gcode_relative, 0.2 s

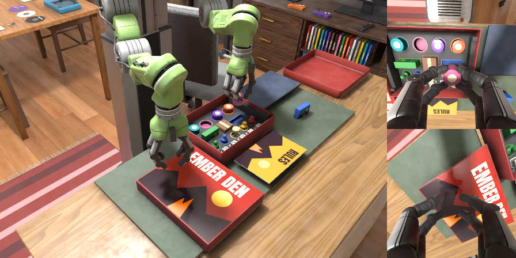R 474 -326 927, 0 0 -100, 51 86 0, 29, tips 18 -23 147, 18 23 147, -18 22 147, -18 -22 146. L 407 34 929, 2 0 -100, 0 100 0, 14, tips 19 16 146, 18 -14 146, -18 -13 145, -18 15 146. Base. Camera 969 -731 1546, -55 54 -63, 70 71 0

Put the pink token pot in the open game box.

T1 G91 G1 X0.0 Y0.0 Z0.0 A0.0 B0.0 C0.0 S29.4
T2 G91 G1 X-21.9 Y-39.0 Z-7.5 A0.7 B0.7 C0.1 S0.0
T2 M100 (thumb) 0.3 1.6 0.3
T2 M100 (index) 0.0 -1.9 -0.1
T2 M100 (middle) 0.0 -1.7 0.7
T2 M100 (ring) 0.0 2.0 1.1
